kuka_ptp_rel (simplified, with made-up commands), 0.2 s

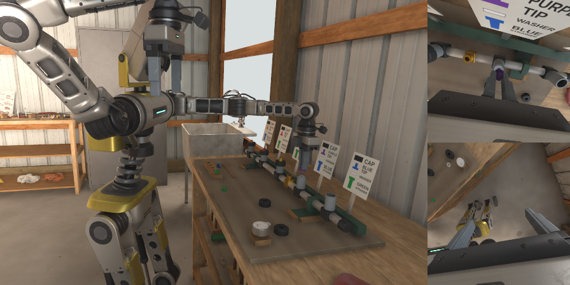R joints 17 137 17 108 -33 104 -155, 256 -312 467, 0 0 -100, 0 -100 0, 110. L joints 89 15 -86 41 87 -92 51, 610 172 172, 0 0 -100, 42 -91 0, 13. Torso joints 470. Base. Camera 482 -897 499, -19 95 -23, 98 21 2

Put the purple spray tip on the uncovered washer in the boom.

R: PTP_REL {A1 -0.06, A2 0.03, A3 0.03, A4 -0.05, A5 0.01, A6 0.00, A7 -0.01}
L: PTP_REL {A1 -0.72, A2 0.01, A3 -0.75, A4 0.02, A5 0.26, A6 1.13, A7 0.04}
L: GRIP(9.0)
